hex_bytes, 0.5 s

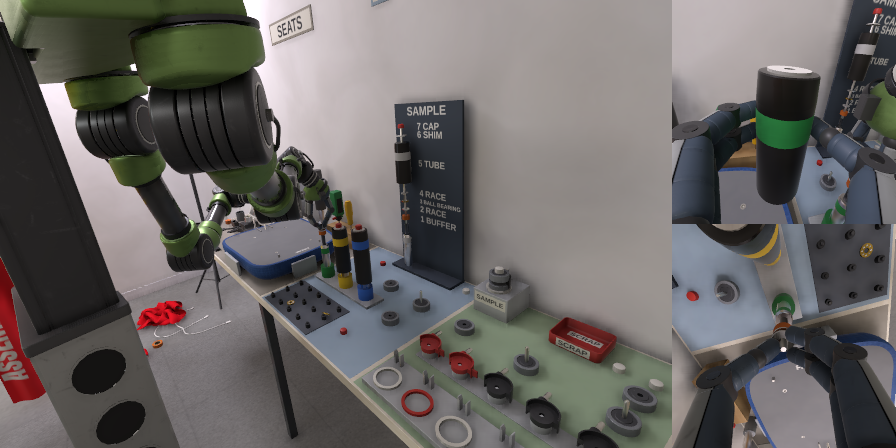R -101 414 1157, 0 100 0, -91 0 -41, 4, tips 0 -12 146, 12 10 147, -12 9 147. L -201 304 1269, 93 0 37, 37 0 -93, 41, tips 0 29 145, 12 -29 146, -12 -29 146. Base. Camera 624, -4 34 94, 99 12 0

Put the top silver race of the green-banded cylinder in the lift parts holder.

8017FB77A800800800FFF8008237EA8007DD7F68007DE7F4800800800800800800C9D800800800800800800800800800800800800
